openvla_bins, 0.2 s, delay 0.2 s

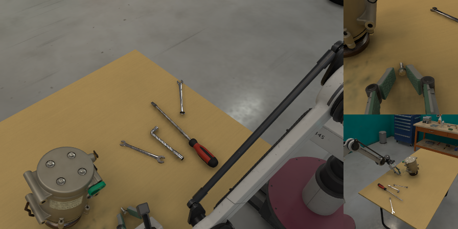R -126 279 832, -53 -16 83, 78 -47 41, 22. Camera 1580, 1 -65 -76

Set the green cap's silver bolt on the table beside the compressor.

135 124 110 128 128 128 45
